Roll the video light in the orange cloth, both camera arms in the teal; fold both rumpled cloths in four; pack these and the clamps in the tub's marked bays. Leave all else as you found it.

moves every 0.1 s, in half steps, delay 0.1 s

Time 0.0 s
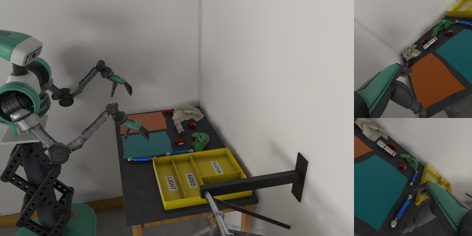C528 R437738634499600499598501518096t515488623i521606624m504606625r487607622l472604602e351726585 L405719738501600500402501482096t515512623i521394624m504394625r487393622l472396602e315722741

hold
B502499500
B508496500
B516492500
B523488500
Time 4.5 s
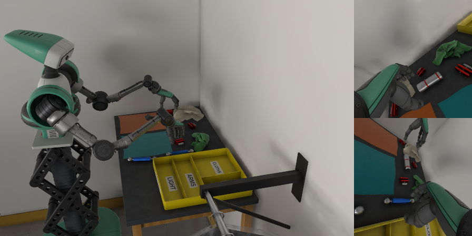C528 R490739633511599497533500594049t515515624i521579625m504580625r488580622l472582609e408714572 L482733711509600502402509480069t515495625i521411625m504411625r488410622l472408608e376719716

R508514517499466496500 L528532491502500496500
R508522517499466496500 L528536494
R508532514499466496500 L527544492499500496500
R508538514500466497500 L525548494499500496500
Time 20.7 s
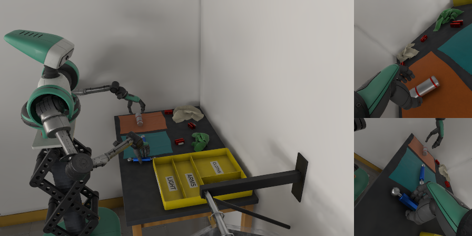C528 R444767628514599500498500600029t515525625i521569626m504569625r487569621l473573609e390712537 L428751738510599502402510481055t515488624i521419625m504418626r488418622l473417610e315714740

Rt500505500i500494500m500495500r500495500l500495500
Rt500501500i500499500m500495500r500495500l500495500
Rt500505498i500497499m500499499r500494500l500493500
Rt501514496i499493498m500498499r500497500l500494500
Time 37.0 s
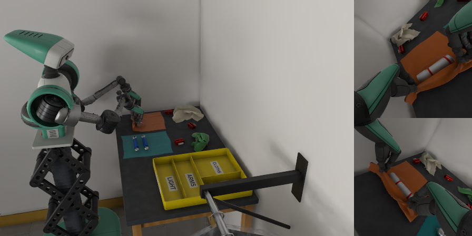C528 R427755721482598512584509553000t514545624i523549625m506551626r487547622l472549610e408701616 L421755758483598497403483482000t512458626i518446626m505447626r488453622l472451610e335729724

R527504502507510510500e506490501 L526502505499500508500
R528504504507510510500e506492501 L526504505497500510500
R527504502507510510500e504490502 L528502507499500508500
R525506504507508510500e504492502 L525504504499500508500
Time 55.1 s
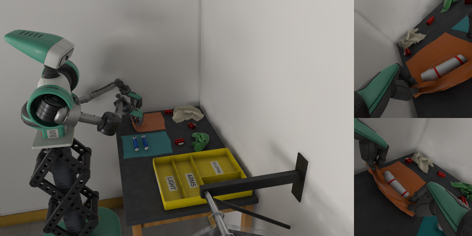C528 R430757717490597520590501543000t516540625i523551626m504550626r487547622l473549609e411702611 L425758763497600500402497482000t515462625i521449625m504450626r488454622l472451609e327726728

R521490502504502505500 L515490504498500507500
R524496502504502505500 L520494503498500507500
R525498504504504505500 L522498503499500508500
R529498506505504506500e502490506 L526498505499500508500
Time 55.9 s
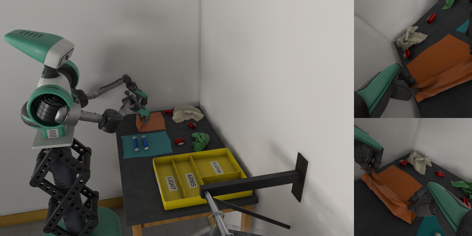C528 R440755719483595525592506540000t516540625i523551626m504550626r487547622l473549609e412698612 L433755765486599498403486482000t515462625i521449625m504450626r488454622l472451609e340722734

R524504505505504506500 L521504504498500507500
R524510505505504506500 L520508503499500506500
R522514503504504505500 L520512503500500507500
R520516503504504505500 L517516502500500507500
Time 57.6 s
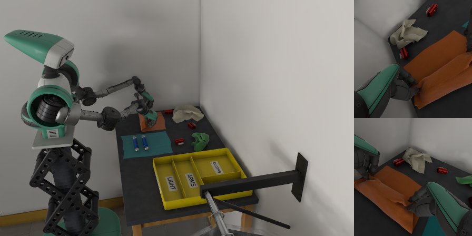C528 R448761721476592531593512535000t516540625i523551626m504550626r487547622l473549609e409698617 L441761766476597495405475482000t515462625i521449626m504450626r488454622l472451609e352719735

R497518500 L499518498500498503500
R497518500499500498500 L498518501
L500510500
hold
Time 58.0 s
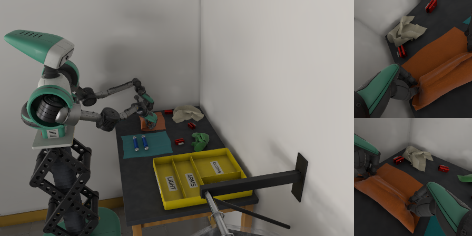C528 R448765721476592531593512535000t516540625i523551626m504550626r487547622l473549609e407699618 L441765766474596495405474482000t515462625i521449626m504450626r488454622l472451609e353720734

hold
hold
R503502500t501519493i497489496m500496497r500502500l499501500 L501502502t502483494i499507497m500506497r500498500l500498500
R504502499t500506497i498500499m500505499r500508500l500506500 L504502502t501494497i500498499m499496498r500492500l499492501
R507502500t499492499i498511500m500512499r499521502l499517501 L507502502t500507499i500485501m500484500r499479502l500483501
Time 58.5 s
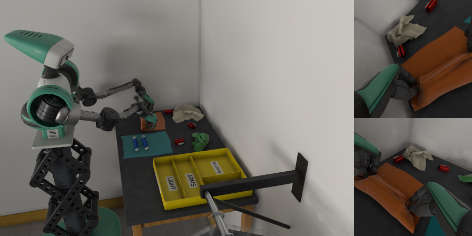C528 R448766721476592531593512535000t516540625i523551626m504550626r487548622l472550609e407699619 L441766766474596495405474482000t515462625i521448626m504450627r488452622l472450609e353720734

R508502501t500486499i499515500m500513499r500514500l500518500 L507500502t500512500i500484501m500487500r500485500l500483500
R507498502t500485499i499516499m500513500r500509500l500511500 L507498502t499514501i500487500m501487500l501489499
R508498501t500492500i499509499r501507499l501506499 L507496502t500507501i500496499m500494499r500495499l501494499
R508496501i499502499m500504500r500510500 L507496500m500497499
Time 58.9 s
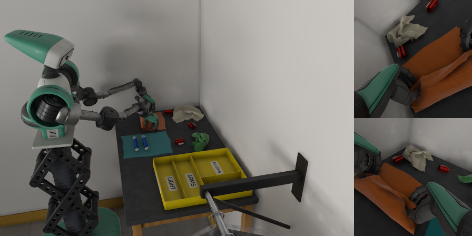C528 R449766721476592530593512535024t515527624i521567626m504566625r487562622l472567610e407699620 L442766766474596495405474482024t515473624i521433626m504434626r487436622l472432609e354719734

R506494501 L506494498r500497500
R503490500r500502500 L504490499
R503484500 L504484502
R503474500r500498500 L504474502
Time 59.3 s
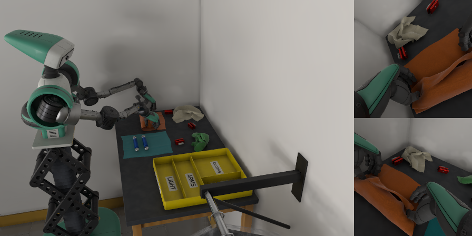C528 R451764721476592531593512535026t515526624i521567625m504568625r488570621l473570609e407698620 L443764766474596495405474482026t515474625i521433625m504432625r487432622l472430609e355719734

R503468500 L503468500
R503462500e520478490 L502462499
R502464499e523472490 L500464500
R500476500 L500474500
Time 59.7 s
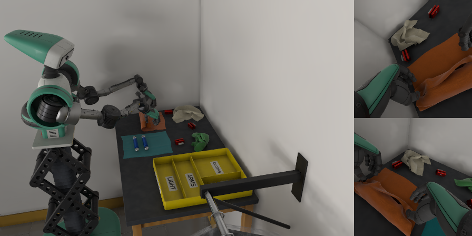C528 R451758721477592531593512535026t515526624i521567625m504568625r488568621l473570609e409696619 L444758766474597495405474482026t515474625i521433625m504432625r487432622l472430609e356717736

hold
hold
R499500498
hold
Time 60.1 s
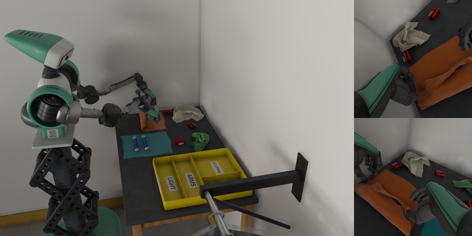C528 R451756721476592531593512535026t515526624i521567625m504568625r488568621l473570609e411694618 L444756767474597495405474482026t515474625i521433625m504432625r487432622l472430609e357717736

hold
R497484492497496500500t500494500i500507500m500506500r500506500l500507500 L494480489502500493500
R494468485495492496500t500491500i500510500m500509500r500509500l500510500 L490462480504500485500
R491458474492486493500 L480454470506502475500
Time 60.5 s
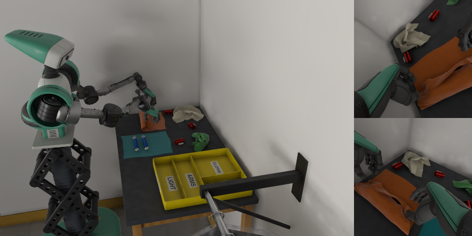C528 R451754720476593529592512537033t515523624i521571625m504571625r488572621l473574609e412693617 L443754765477597496405477481026t515474625i521433625m504432625r487432622l472430609e355717736

R488462464490482490500 L474460462506502471500
R486474451490476490500 L470472457506500471500
R486484441490470490500e534488435 L469482456505500474500
R486490431490468490500 L466492455504500475500
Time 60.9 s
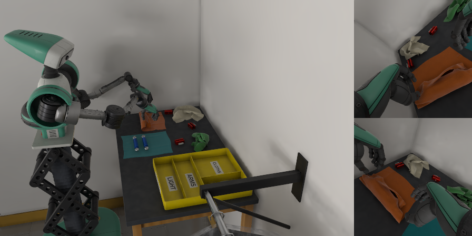C528 R448748712479596520587508549045t515517624i521577625m504577625r488577621l473580609e417691609 L439746758497600500402497481026t515474625i521433625m504432625r487432622l472430609e342723733

R485492426492468489500 L464494455504500475500
R485494424490468487500 L462496456505500476500
R488496424489468488500 L460498457505500476500
R491498424492468489500 L462502459505500476500
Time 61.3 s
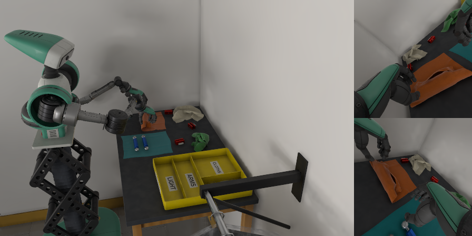C528 R446746697485598510575505566045t515517624i521577625m504577625r488577621l473580609e423689593 L432745749515599503403515482026t515474625i521433625m504432625r487432622l472430609e327729725

R493504428494468489500e509486426 L462504463503500478500
R493510428496468488500e506486428 L464508465504500479500
R494512429496468488500 L464510465504500479500
R495516434497470490500 L466512468506500481500
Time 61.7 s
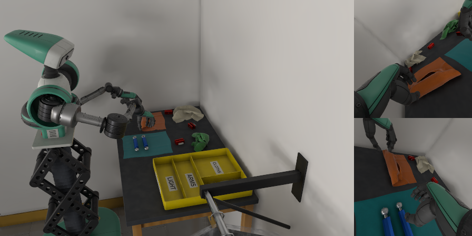C528 R445747682492600503558502581045t515517624i521577625m504577625r488577621l473580609e425687578 L425745742530595506407531482026t515474625i521433625m504432625r487432622l472430609e313731713

R498514441498474491500 L470510473504502482500
R500516453497478492500 L474510479502502486500
R501512464498484494500 L481508484502500489500
R500506480 L490504493
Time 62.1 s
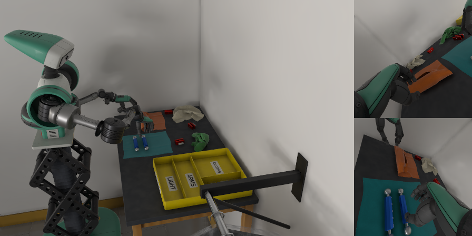C528 R444750671499600500543500590045t515517624i521577625m504577625r488577621l473580609e424686566 L419747736541591508411542484026t515474625i521433625m504432625r487432622l472430609e301729704

R500504493499498498500
hold
R501500502
L500500500
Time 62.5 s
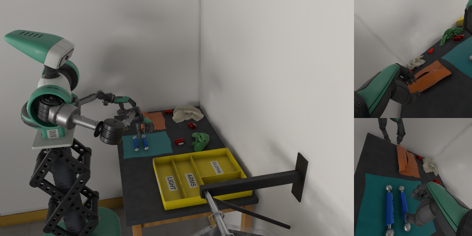C528 R444751669500600500541500591045t515517624i521577625m504577625r488577621l473580609e423686564 L419747736543590509412544483026t515474625i521433625m504432625r487432622l472430609e299728702

Lt504498500i500495501
Lt528485497i501477501m500486504r500495501l500499500
Lt547466485i503448491m500460503r498473502l497490500
Lt545450468i504442480m500432489r496445493l492474495
Lt519443457i503457477m500439480r496436478l490459485
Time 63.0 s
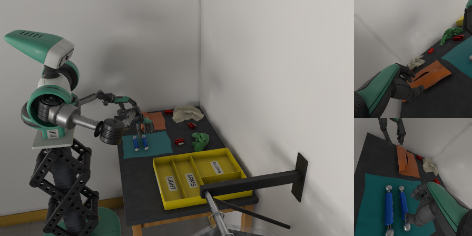C528 R445751669500600500541500591045t515517624i521577625m504577625r488577621l473580609e423686564 L419747736543590508412544483034t544460622i523406626m504415630r487423624l472427609e299728702

Lt494453462i502477483m501458476l492463481
Lt488475480m501482485r499482486
Lt490490493i501493492r500493493
L500500500t494497500r500495494l499494494
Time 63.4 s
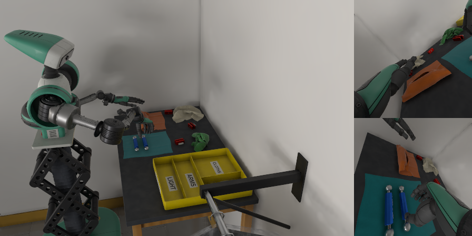C528 R445751669500600500541500591045t515517624i521577625m504577625r488577621l473580609e423686564 L419747736543590508412544483029t561399575i526361602m505349605r483360603l461383591e299728702

L503508500m500496495
L506520501500500497500
L508536501501500494500i500499500l499499498
L510550500501500492500t501500499i500500501m500501500
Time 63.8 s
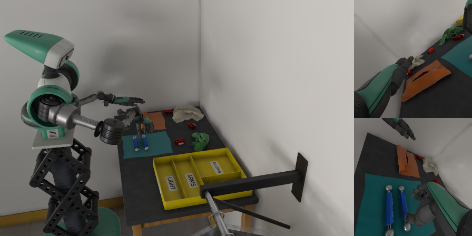C528 R445751669500600500541500591045t515517624i521577625m504577625r488577621l473580609e423686564 L419749736543590509412544483028t556396575i527357596m505350606r483355597l460377585e299728702

L512558499502500489500i500500501m500501500
L510560500502500489500t500500499m500496495
L506560501501500492500t499500500m500494493l500498498
L503558500
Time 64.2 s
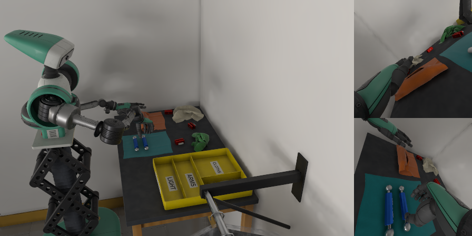C528 R445751669500600500541500591045t515517624i521577625m504577625r488577621l473580609e423686564 L422760736549586509415550484027t556396574i527356597m505352609r483355597l460378587e298727702

L501552502500500497500
L501540502m500501500l500498498
L500524500502500499500
L500510500m500497496
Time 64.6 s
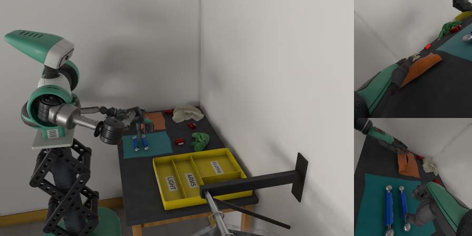C528 R445751669500600500541500591045t515517624i521577625m504577625r488577621l473580609e423686564 L422771736552585509416552484028t555396574i527357597m505350606r483355597l460376585e298727706

Lm500494493
hold
hold
Lm500501500
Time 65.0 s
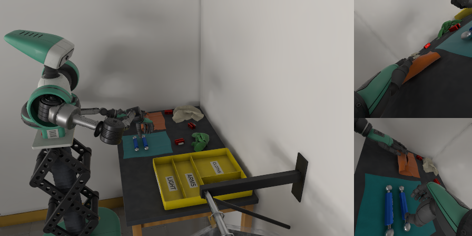C528 R445751669500600500541500591045t515517624i521577625m504577625r488577621l473580609e423686564 L422772736552585510416553484028t555396574i527357597m505349606r483355597l460376584e299727706

Lm500501500
L502498499m500501500
Lm500494493
hold
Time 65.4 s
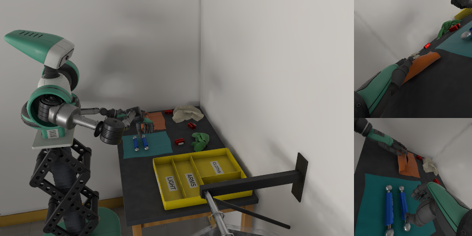C528 R445751669500600500541500591045t515517624i521577625m504577625r488577621l473580609e423686564 L422772736552585510416553484026t555396574i527357597m505353610r483355597l460376584e299727706

Lm500494493
hold
Lm500501500
hold
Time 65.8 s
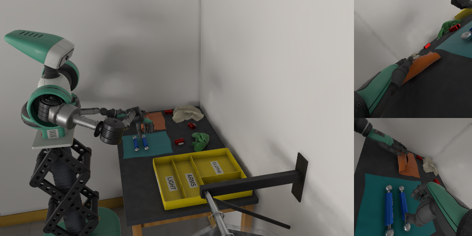C528 R445751669500600500541500591045t515517624i521577625m504577625r488577621l473580609e423686564 L423772736552585510417553484028t555396574i527357597m505349605r483355597l460376584e299727706

L500502500m500501500
L500504500m500495493
L500504500
L500504500
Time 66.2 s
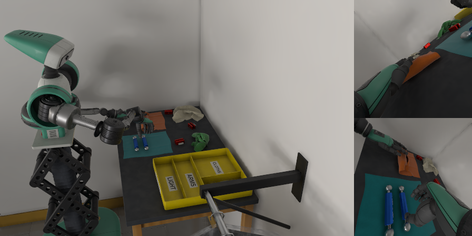C528 R445751669500600500541500591045t515517624i521577625m504577625r488577621l473580609e423686564 L423772736552585510416553484027t555396574i527357597m505351608r483355597l460376584e299727706

L500504500
L500504500
hold
Lm500501500
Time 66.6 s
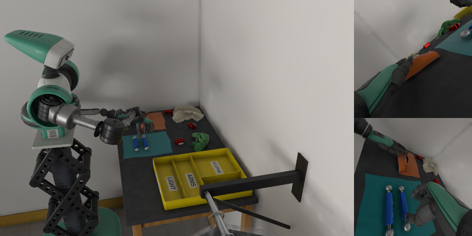C528 R445751669500600500541500591045t515517624i521577625m504577625r488577621l473580609e423686564 L423773736552585510417553484028t555396574i527357597m505350606r483355597l460376584e299727706

Lm500497496
hold
hold
hold
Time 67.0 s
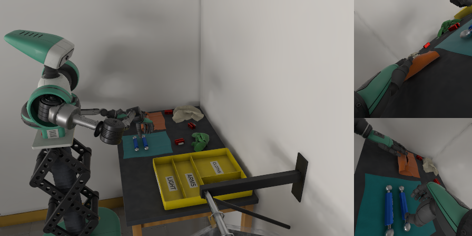C528 R445751669500600500541500591045t515517624i521577625m504577625r488577621l473580609e423686564 L423773736552585510417553484028t555396574i527357597m505350607r483355597l460376584e299727706

hold
L500504500
L500508500
L500510500
L500508500
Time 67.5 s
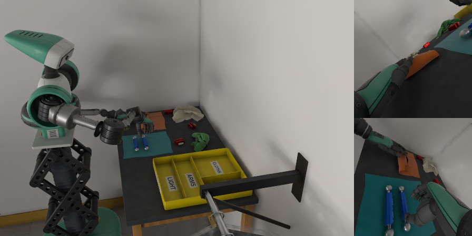C528 R445751669500600500541500591045t515517624i521577625m504577625r488577621l473580609e423686564 L423774736552585510416553484028t555396574i527357597m505350606r483355597l460376584e299727707

L502506499m500497496
L502506499m500500499
Lm499500498
Lm500499498
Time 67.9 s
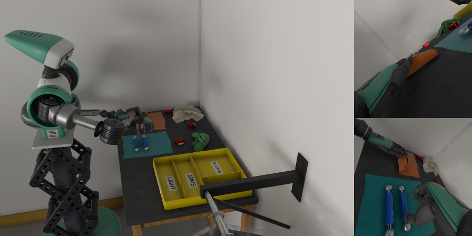C528 R445751669500600500541500591045t515517624i521577625m504577625r488577621l473580609e423686564 L423775736552585510417553484028t555396574i527357597m505349605r483355597l460376584e299727707

L503504500m500499497
L507504502m500499496
L510504503m500498495
L514502502m500497494
L517502502m500498499
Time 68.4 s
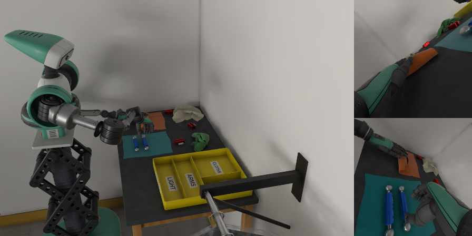C528 R445751669500600500541500591045t515517624i521577625m504577625r488577621l473580609e423686564 L424776736552585510417553484029t555396574i527356597m504348603r483355597l460376585e301727707

L517502502m500502503
L515504504m500501503
L516502505
L518502504
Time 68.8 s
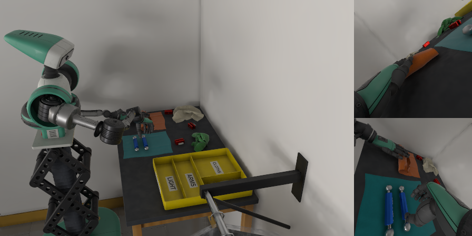C528 R445751669500600500541500591045t515517624i521577625m504577625r488577621l473580609e423686564 L427776737552585510417553484029t555396574i527356597m504347602r483355597l460376584e304729707

L518502504m500500499
L518504504m500499498
L518504504l499501499
L517504502l499501499
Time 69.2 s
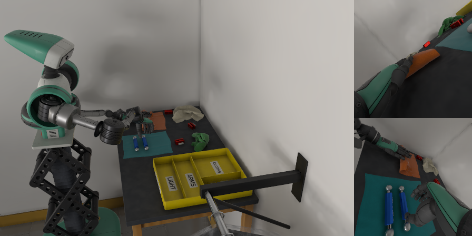C528 R445751669500600500541500591045t515517624i521577625m504577625r488577621l473580609e423686564 L431776738552585510417553484029t556396574i527356597m504347603r483355597l460375583e307730708

L517504502t500500501l499501500
L518506504m500498497l499500498
L518506504l499499497
L515506504m500498496l499499496
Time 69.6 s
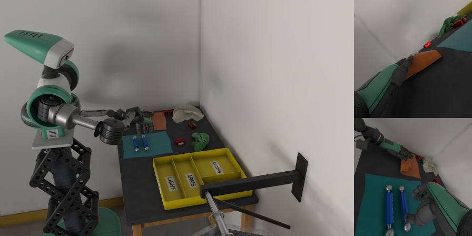C528 R444751669500600500541500591045t515517624i521577625m504577625r488577621l473580609e423686564 L434776738553584511417554485029t556396574i527356597m504348604r483355597l460376584e310732708

L515506504t500501501m500498495l499498495
L512506503l499498495
L510504503t500501503m500498496l500500498
L507504502m500500501l501502503
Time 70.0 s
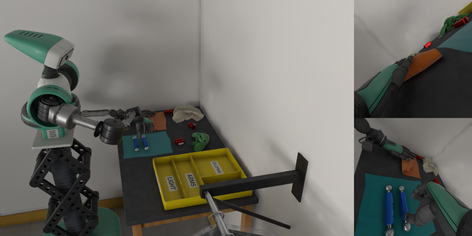C528 R445751669500600500542500591045t515517624i521577625m504577625r488577621l473580609e423686564 L437776739553584510417554484029t556395572i527356597m504346601r483355597l459374580e313732709

hold
Lt500502503l501501502
Ll500502503
Lt500502504
